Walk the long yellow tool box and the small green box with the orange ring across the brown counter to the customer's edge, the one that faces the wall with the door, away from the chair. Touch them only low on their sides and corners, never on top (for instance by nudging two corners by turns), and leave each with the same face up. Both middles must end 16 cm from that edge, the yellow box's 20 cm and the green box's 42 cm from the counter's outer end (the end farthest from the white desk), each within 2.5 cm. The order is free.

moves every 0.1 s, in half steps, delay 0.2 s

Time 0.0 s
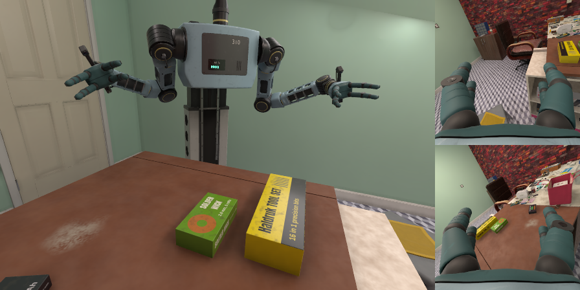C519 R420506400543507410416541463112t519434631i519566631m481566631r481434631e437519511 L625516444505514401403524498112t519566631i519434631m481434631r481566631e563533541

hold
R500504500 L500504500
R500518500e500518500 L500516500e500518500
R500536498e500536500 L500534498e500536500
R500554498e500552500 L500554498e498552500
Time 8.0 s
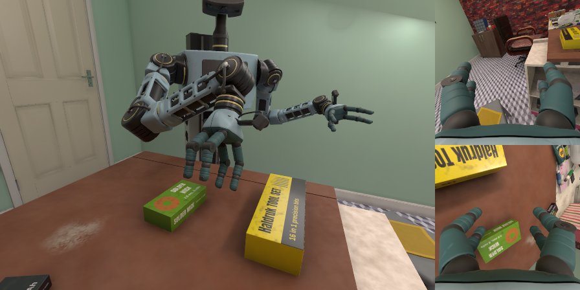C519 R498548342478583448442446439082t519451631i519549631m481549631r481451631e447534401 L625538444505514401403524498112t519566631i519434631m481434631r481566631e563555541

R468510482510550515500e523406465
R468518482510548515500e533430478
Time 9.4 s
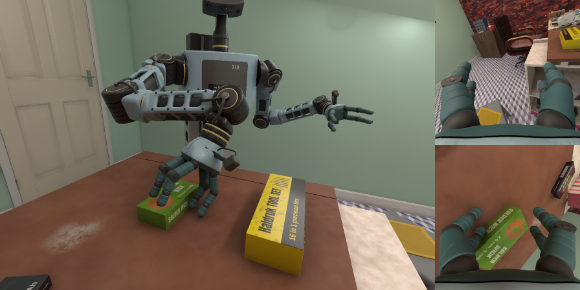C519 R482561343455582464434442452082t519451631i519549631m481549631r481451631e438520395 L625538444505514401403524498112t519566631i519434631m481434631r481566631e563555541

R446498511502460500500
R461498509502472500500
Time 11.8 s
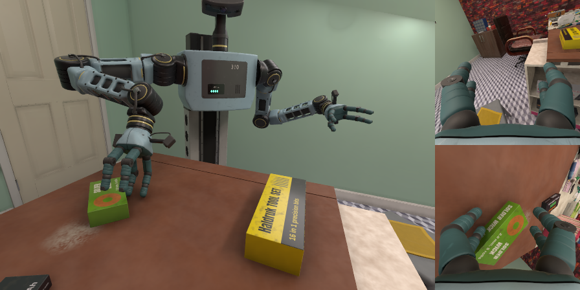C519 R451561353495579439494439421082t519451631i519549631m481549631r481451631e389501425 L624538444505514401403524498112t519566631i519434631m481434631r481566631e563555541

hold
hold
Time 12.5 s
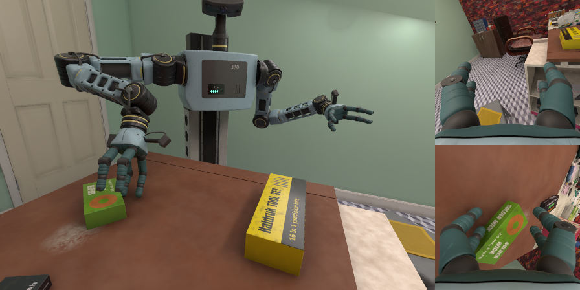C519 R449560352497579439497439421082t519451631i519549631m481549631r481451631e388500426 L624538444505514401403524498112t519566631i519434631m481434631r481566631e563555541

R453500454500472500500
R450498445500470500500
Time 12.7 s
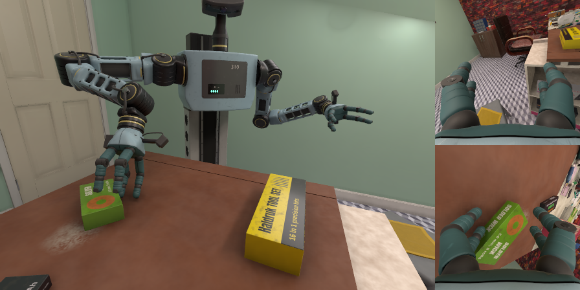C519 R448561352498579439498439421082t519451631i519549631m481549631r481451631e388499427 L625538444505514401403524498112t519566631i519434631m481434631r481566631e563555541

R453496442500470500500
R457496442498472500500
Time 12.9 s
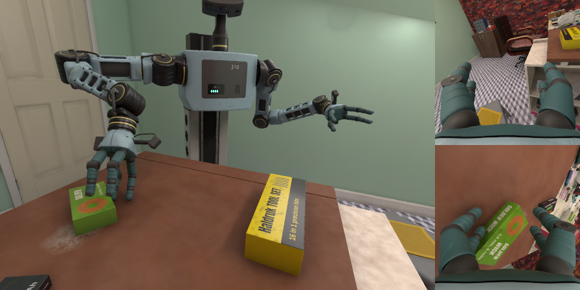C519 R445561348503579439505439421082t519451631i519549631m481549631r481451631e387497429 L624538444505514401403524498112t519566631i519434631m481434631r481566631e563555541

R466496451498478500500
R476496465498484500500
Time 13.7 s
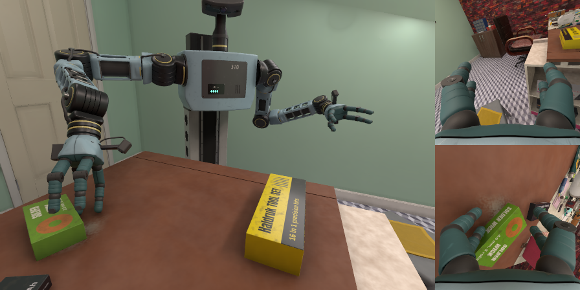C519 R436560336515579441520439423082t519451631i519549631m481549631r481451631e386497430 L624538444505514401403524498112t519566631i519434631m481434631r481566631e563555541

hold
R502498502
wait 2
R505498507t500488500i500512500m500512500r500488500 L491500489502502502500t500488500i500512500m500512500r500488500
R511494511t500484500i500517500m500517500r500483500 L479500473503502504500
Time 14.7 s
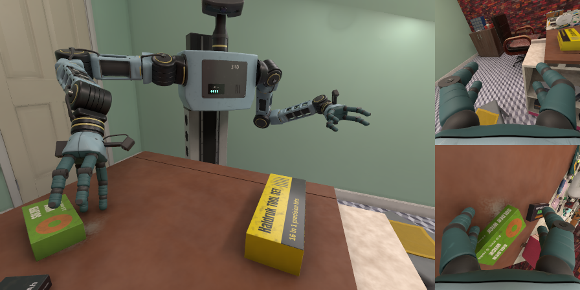C519 R438559338515579441520439423111t519437632i519565631m481565631r481437632e386496430 L621538439503516401402522500091t519553631i519446631m481446631r481554631e564555541

R515392544t500501500r500501500 L414498382519516525500i500503499m500503499r500497499
R513386554 L412498382521516527500t500494500i500508500m500508500r500492500
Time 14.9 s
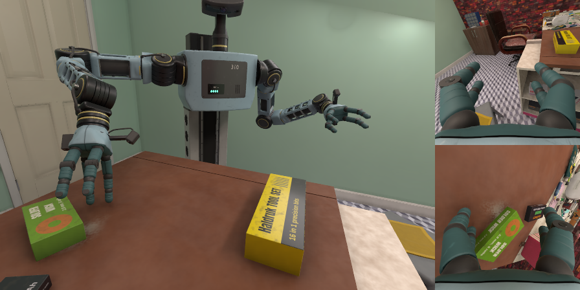C519 R440556340515579441520439423112t519433631i519566631m481566631r481433631e386495431 L617538433500519402402518503088t519551631i519448632m481448632r481552632e568555539

R512388562e486476547 L412498382523516529500t500485500i500521500m500521500r500479500e583512402
R510396562e486482545 L412498380525518529500t500501500i500499500m500499500r500501500e577510383
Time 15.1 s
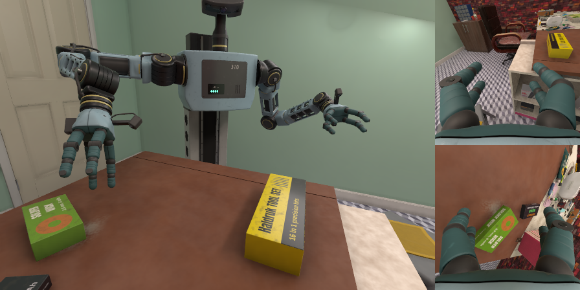C519 R441546343515579441520439423112t519433631i519566631m481566631r481433631e385493434 L608538421493524403401510509082t519549631i519451631m481451631r481549631e574556536

R507418553 L412498380524520531500
R505440541 L413498378526520532500i500489499m500489499r500511499
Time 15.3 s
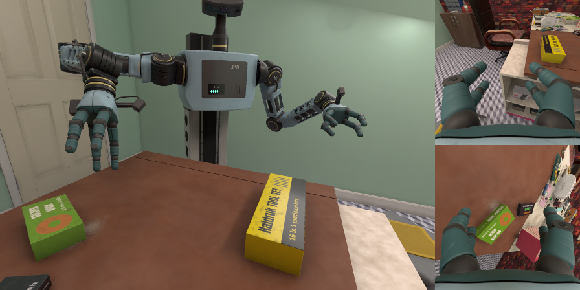C519 R442538348515579440520439424112t519434631i519566631m481566631r481434631e384491437 L601538412487529405401501514062t519540632i519462632m481462632r481538632e581557529

R503464525 L413498378526520534500
L413498378526520534500
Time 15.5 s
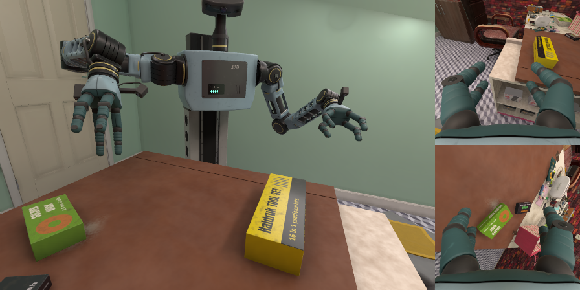C519 R442533351515579440520439424112t519434631i519566631m481566631r481434631e383490440 L596538405482533407402495517073t519545632i519457632m481457632r481543632e587558520

L411498378526520534500
L411496378526522532500
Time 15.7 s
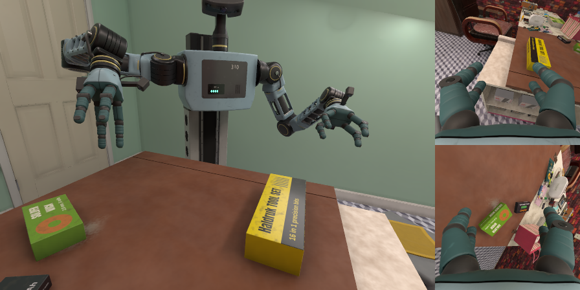C519 R443529354515579441520439423112t519434631i519566631m481566631r481434631e382489442 L588538393472538412404482523080t519548631i519452631m481452631r481548631e590557509

L411496378526522532500
L411496378524520531500
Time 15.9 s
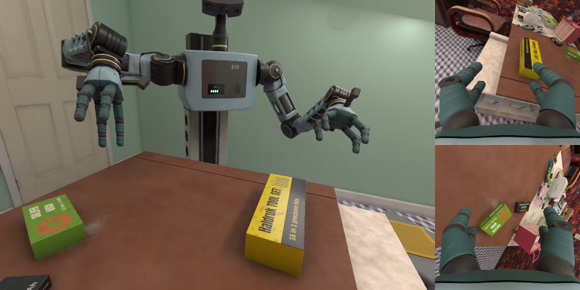C519 R443528354515579441520439423112t519434631i519566631m481566631r481434631e382489442 L581539384464541416408472526081t519548631i519452631m481452631r481548631e592556497

L409498378524520531500
L409498378523518529500
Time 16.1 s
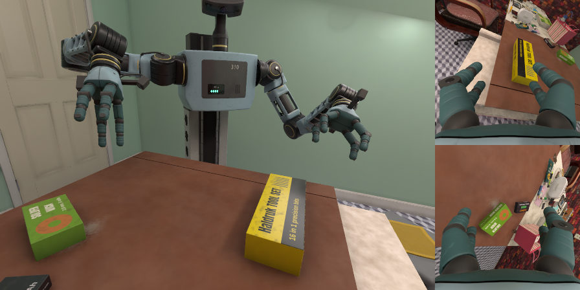C519 R443528354515579441520439423112t519434631i519566631m481566631r481434631e382489442 L574539374455543422412462529081t519548631i519451631m481451631r481548631e591554486

L409502378523518529500
L410506380521516527500
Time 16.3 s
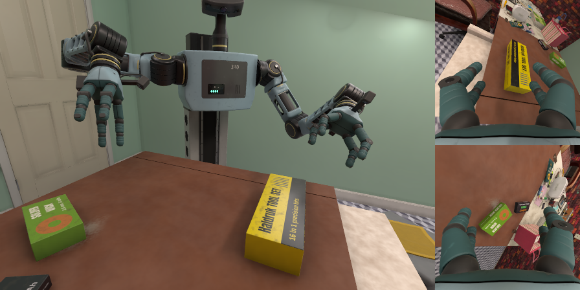C519 R443528354515579441520439423112t519434631i519566631m481566631r481434631e382489442 L567539364448544427417453531081t519548631i519451631m481451631r481549631e589551475

L412514382517514524500
L417518391516512520500
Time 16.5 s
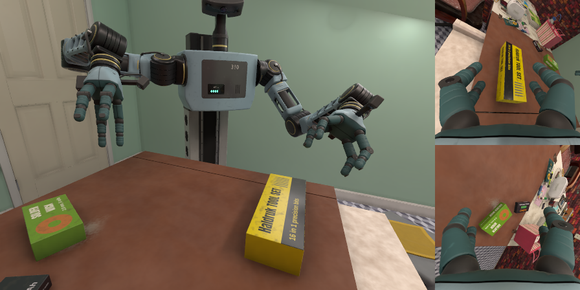C519 R443528354515579441520439423112t519434631i519566631m481566631r481434631e382489442 L560539355441544432423445532081t519548631i519451631m481451631r481549631e586546465

L430520413512508516500
L449516439509506511500
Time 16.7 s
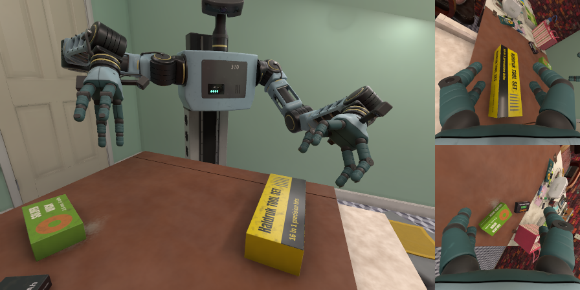C519 R443528354515579441520439423112t519434631i519566631m481566631r481434631e382489443 L554540346435543437428438532081t519548631i519451631m481451631r481549631e581540456

L470510468
L484504486
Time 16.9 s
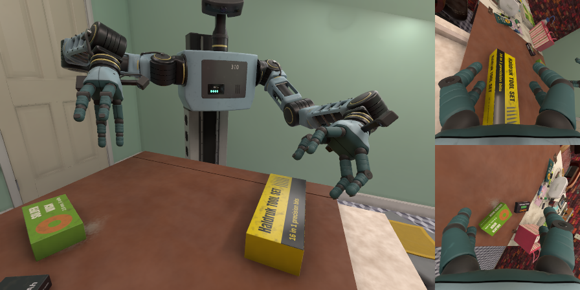C519 R443528354515579441520439423112t519434631i519566631m481566631r481434631e382489443 L548542338432542440432434531081t519548631i519451631m481451631r481549631e577532448

hold
hold
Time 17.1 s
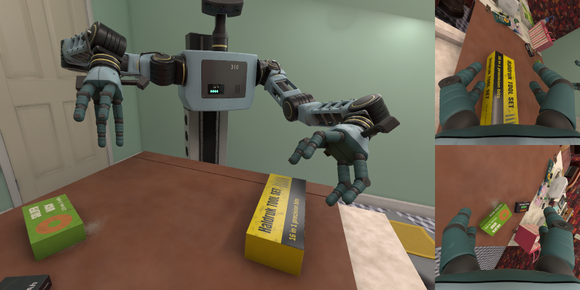C519 R443528354515579441520439423112t519434631i519566631m481566631r481434631e382489443 L546543336431542441433433531081t519548631i519451631m481451631r481549631e574527444

hold
hold
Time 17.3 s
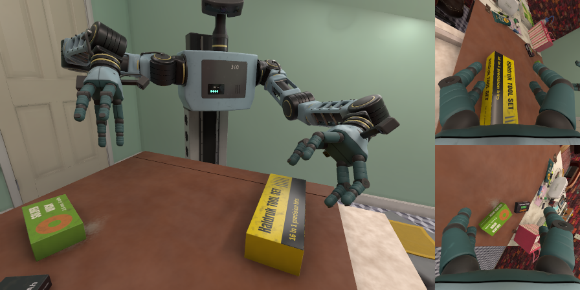C519 R443528354515579441520439423112t519434631i519566631m481566631r481434631e382489443 L545543335431542442433433531081t519548631i519451631m481451631r481549631e573525443

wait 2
L501498506
R502496502 L503496506
hold
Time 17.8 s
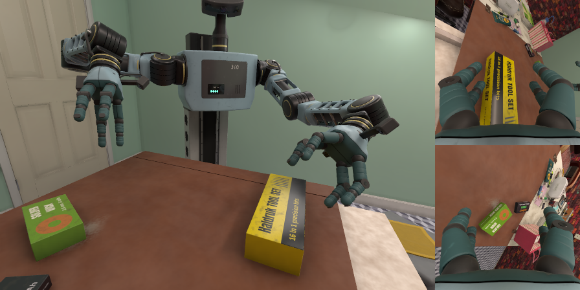C519 R443528354515579441520439423112t519434631i519566631m481566631r481434631e382489443 L545543335431542441433433531081t519548631i519451631m481451631r481549631e573525443

hold
hold
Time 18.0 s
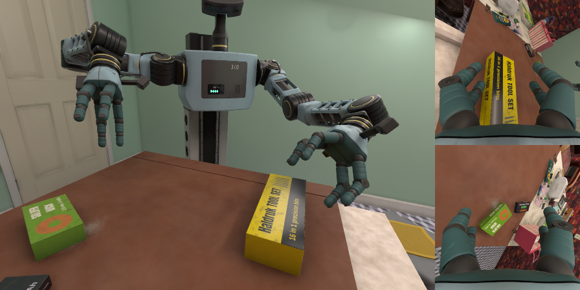C519 R443528354515579441520439423112t519434631i519566631m481566631r481434631e382489443 L545543335431542441433433531081t519548631i519451631m481451631r481549631e573526444

L499498504
hold
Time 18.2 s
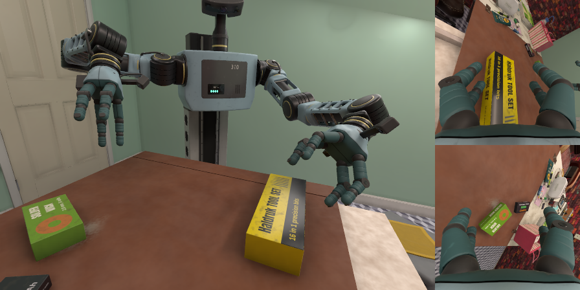C519 R443528354515579441520439423112t519434631i519566631m481566631r481434631e382489442 L545543335431542441433433531081t519548631i519451631m481451631r481549631e573526444

hold
L499508504
L499518504
L497536506
L495548507
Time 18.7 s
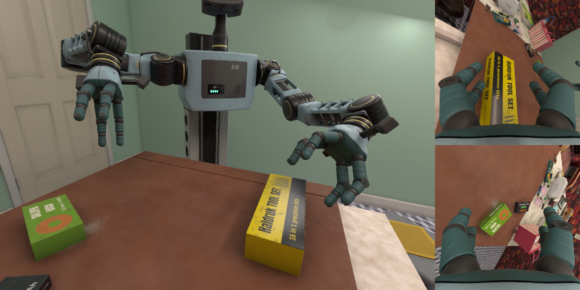C519 R443528354515579441520439423112t519434631i519566631m481566631r481434631e382489442 L545543336431542441433433531081t519548631i519451631m481451631r481549631e573526444

L493556509
L489556509
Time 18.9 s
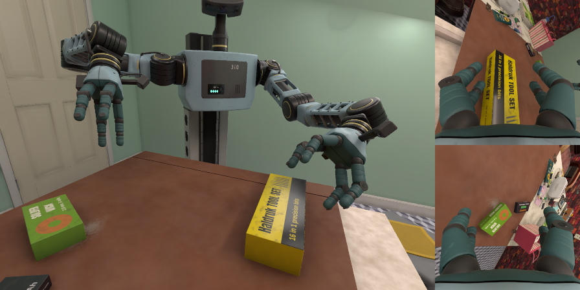C519 R443528354515579441520439423112t519434631i519566631m481566631r481434631e382489442 L545544336431542441433433531081t519548631i519451631m481451631r481549631e573527444

L482550512
L472540517
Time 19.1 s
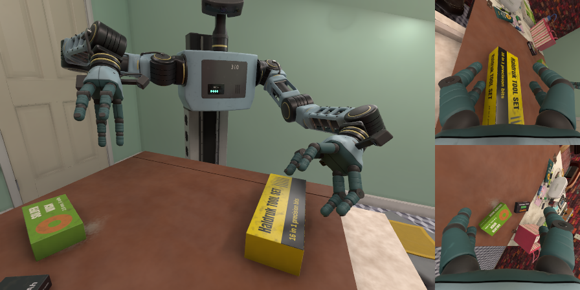C519 R443528354515579441520439423112t519434631i519566631m481566631r481434631e382489442 L545550336431542441433433531081t519548631i519451631m481451631r481549631e572528444

L459526523
L446512525
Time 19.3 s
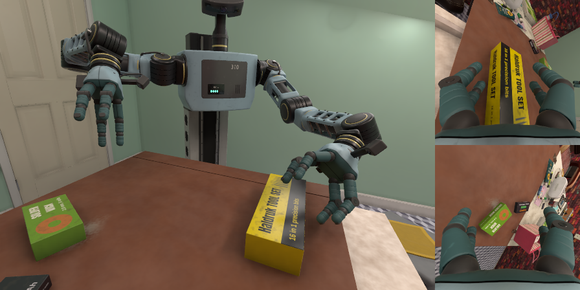C519 R443528354515579441520439423112t519434631i519566631m481566631r481434631e382489442 L544554336431542441433433531081t519548631i519451631m481451631r481549631e572529445

L436502530498502500500
L429500531
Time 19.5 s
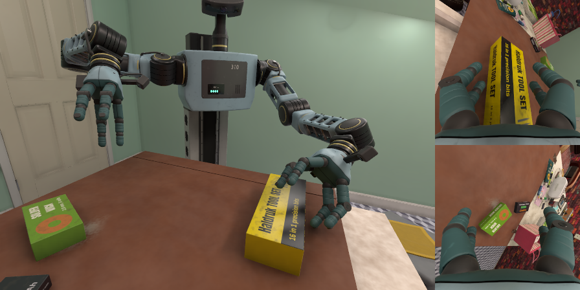C519 R443528354515579441520439423112t519434631i519566631m481566631r481434631e382489442 L541557338431542441433433531081t519548631i519451631m481451631r481549631e570532446

L425498533
L423498533500502500500
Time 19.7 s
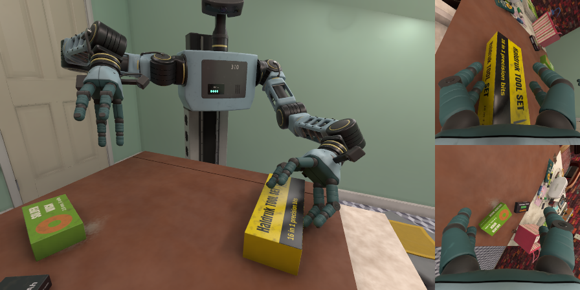C519 R443528354515579441520439423112t519434631i519566631m481566631r481434631e382489442 L536557340431542441433433531081t519548631i519451631m481450631r481549631e569536449

L427498533
L431498532500504500500m500502500
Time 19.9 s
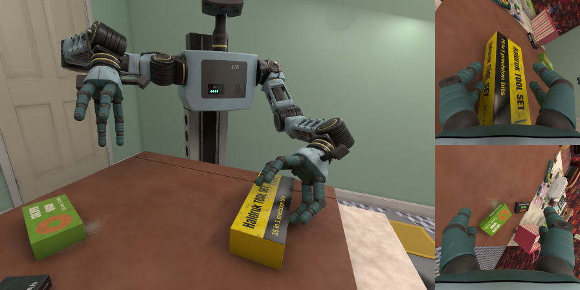C519 R443528354515579441520439423112t519434631i519566631m481566631r481434631e382489442 L531557342431542442433433532081t519548631i519451631m481450631r481549631e567539451

L444498527
L459498521
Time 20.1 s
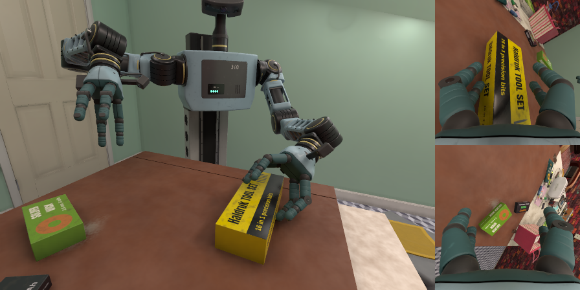C519 R443528354515579441520439423112t519434631i519566631m481566631r481434631e382489442 L525557344431542442432434532081t519548631i519451631m481450631r481549631e565542453

L476498513
Lm500503501
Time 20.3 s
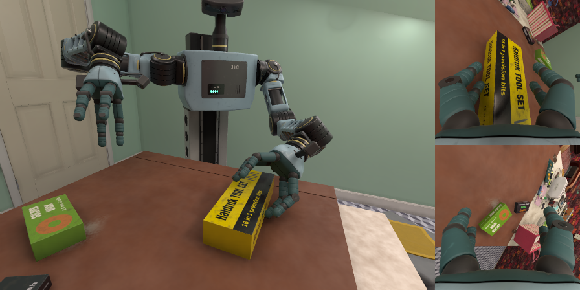C519 R443528354515579441520439423112t519434631i519566631m481566631r481434631e382489442 L520557346430543442433434533081t519548631i519451631m481450631r481549631e563544454

hold
hold
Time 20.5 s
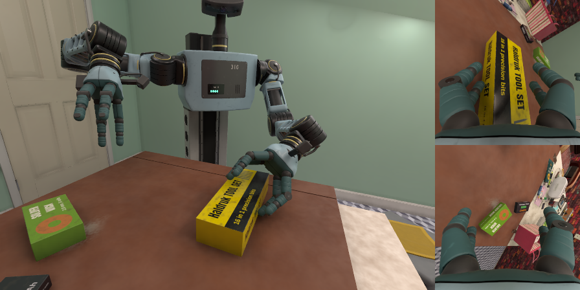C519 R443528354515579441520439423112t519434631i519566631m481566631r481434631e382489442 L517557347430542443433434533081t519548631i519451631m481450631r481549631e562545455

hold
hold
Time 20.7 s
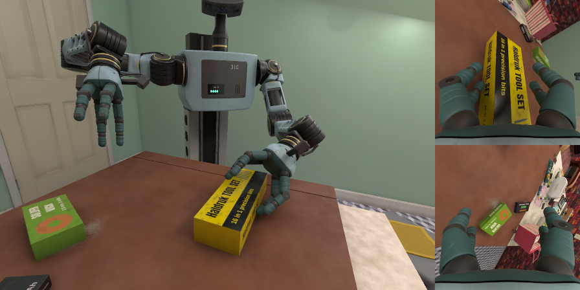C519 R443528354515579441520439423112t519434631i519566631m481566631r481434631e382489442 L517557348430542443433434533081t519548631i519451631m481451631r481549631e562545455

Lm500502500
L498498504
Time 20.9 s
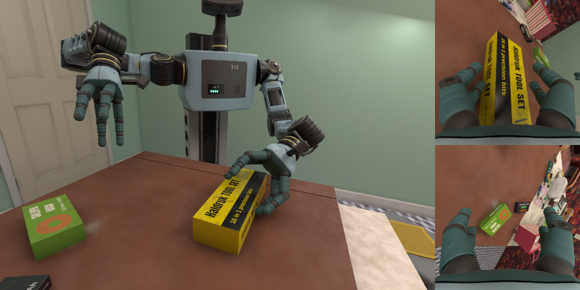C519 R443528354515579441520439423112t519434631i519566631m481566631r481434631e382489442 L517557348430542443433433533081t519548631i519451631m481451631r481549631e562545455

L491498505
L481498510500502500500
L466498514502504500500
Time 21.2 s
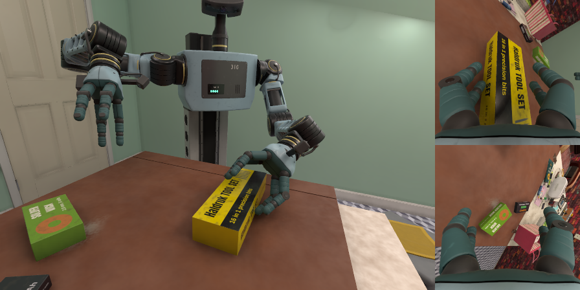C519 R443528354515579441520439423112t519434631i519566631m481566631r481434631e382489442 L517557348430542443433433533081t519548631i519451631m481452631r481549631e562545455

L451498520m500501500
L441498523504506499500
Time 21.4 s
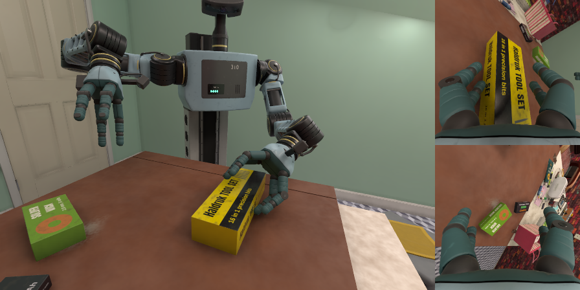C519 R443528354515579441520439423112t519434631i519566631m481566631r481434631e382489442 L516557348430542443433433533081t519548631i519451631m481452631r481549631e562545455

L434498526504506499500
L434498526506508497500e484496496
